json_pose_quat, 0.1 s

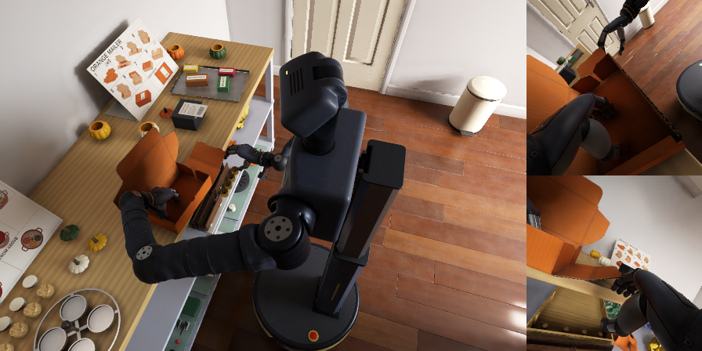R 412 -238 854, 67 7 -74, 73 -24 64, 54, tips 15 12 124, 21 81 125, 4 82 126, -13 83 121, -27 84 110. L 554 44 867, 1 -1 -100, 18 98 -1, 55, tips 15 -12 124, 21 -83 125, 4 -83 125, -12 -82 121, -28 -84 109. Base. Camera -7 539 1951, 20 -55 -81, -95 -30 -3
{"right": {"position": [0.412, -0.238, 0.854], "rotation": [0.197, 0.728, 0.583, 0.301], "gripper": 0.054, "thumb": [0.015, 0.012, 0.124], "index": [0.021, 0.081, 0.125], "middle": [0.004, 0.082, 0.126], "ring": [-0.013, 0.083, 0.121], "little": [-0.027, 0.084, 0.110]}, "left": {"position": [0.554, 0.044, 0.867], "rotation": [0.005, 0.088, 0.996, -0.005], "gripper": 0.055, "thumb": [0.015, -0.012, 0.124], "index": [0.021, -0.083, 0.125], "middle": [0.004, -0.083, 0.125], "ring": [-0.012, -0.082, 0.121], "little": [-0.028, -0.084, 0.109]}, "base": [0.000, 0.000, 0.000]}

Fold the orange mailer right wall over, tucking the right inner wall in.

{"right": {"position": [0.415, -0.231, 0.884], "rotation": [0.123, 0.739, 0.595, 0.290], "gripper": 0.055, "index": [0.021, 0.084, 0.125], "little": [-0.027, 0.084, 0.109]}, "left": {"position": [0.553, 0.047, 0.856], "rotation": [0.001, 0.089, 0.996, 0.000], "thumb": [0.015, -0.014, 0.124], "index": [0.020, -0.084, 0.126], "middle": [0.004, -0.082, 0.126]}}
